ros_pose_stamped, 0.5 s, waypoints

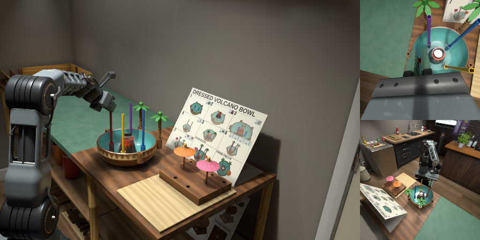R 579 173 230, 77 -3 -63, -5 -100 0, 9. Base. Camera -345 -635 668, 82 43 -37, 49 -87 6
pose: {position: {x: 0.5790, y: 0.1734, z: 0.2300}, orientation: {x: 0.903, y: -0.022, z: 0.428, w: 0.009}}
gripper: {position: 0.0088}
base: {forward: 0.0000, left: 0.0000, turn_left: 0.000}

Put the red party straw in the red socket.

pose: {position: {x: 0.5785, y: 0.1730, z: 0.2250}, orientation: {x: 0.903, y: -0.022, z: 0.428, w: 0.008}}
gripper: {position: 0.0288}
base: {forward: 0.0002, left: 0.0000, turn_left: -0.001}
